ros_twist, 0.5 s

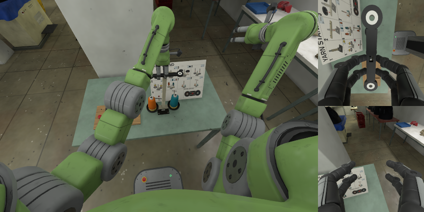R 622 -470 530, 83 -18 -53, -21 -98 0, 71, tips 19 -43 146, 18 44 146, -18 44 147, -18 -44 147. L 582 -84 376, 0 -1 -100, -100 4 0, 16, tips 18 16 146, 18 -16 146, -18 -16 146, -18 16 146. Base. Camera 103 -11 836, 53 -6 -85, -12 -99 0

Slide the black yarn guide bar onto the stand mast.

right_twist: {linear: {x: 0.000, y: 0.000, z: 0.000}, angular: {x: 0.00, y: 0.00, z: 0.00}}
right_gripper: {position: 0.071}
right_thumb: {thumb_x: 0.000, thumb_y: 0.000, thumb_z: 0.000}
right_index: {index_x: 0.000, index_y: 0.000, index_z: 0.000}
right_middle: {middle_x: 0.000, middle_y: 0.000, middle_z: 0.000}
right_ring: {ring_x: 0.000, ring_y: 0.000, ring_z: 0.000}
left_twist: {linear: {x: 0.001, y: -0.001, z: -0.013}, angular: {x: 0.00, y: 0.00, z: 0.00}}
left_gripper: {position: 0.001}
left_thumb: {thumb_x: 0.000, thumb_y: 0.000, thumb_z: 0.000}
left_index: {index_x: 0.000, index_y: 0.000, index_z: 0.000}
left_middle: {middle_x: 0.000, middle_y: 0.000, middle_z: 0.000}
left_ring: {ring_x: 0.000, ring_y: 0.000, ring_z: 0.000}
cmd_vel: {linear: {x: 0.000, y: 0.000}, angular: {z: 0.000}}
